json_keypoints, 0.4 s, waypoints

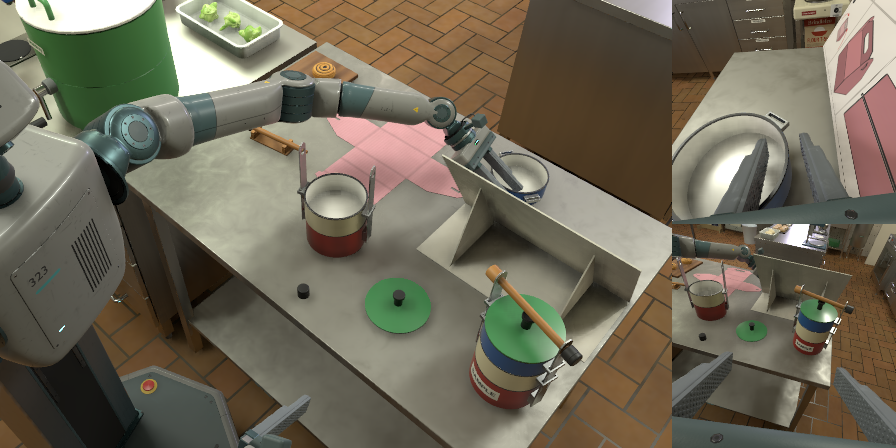R 630 -99 352, 17 81 -56, 98 -20 0, 128. L 738 716 41, 81 -14 -57, -17 -99 0, 40. Base. Camera 741 -421 1163, -24 61 -76, 93 37 1
{"right": {"points": [609.7, -196.1, 419.1, 557.7, -83.7, 351.8, 702.5, -113.9, 352.1]}, "left": {"points": [640.8, 733.2, 110.1, 732.5, 686.9, 41.2, 742.6, 745.9, 41.0]}, "base": [0.0, 0.0, 0.000]}

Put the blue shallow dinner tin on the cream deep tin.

{"right": {"points": [609.3, -196.3, 419.3, 557.3, -83.8, 352.0, 702.2, -114.0, 352.3]}, "left": {"points": [640.9, 732.9, 107.9, 736.3, 706.3, 39.4, 739.7, 726.0, 39.4]}, "base": [0.0, 0.2, 0.000]}
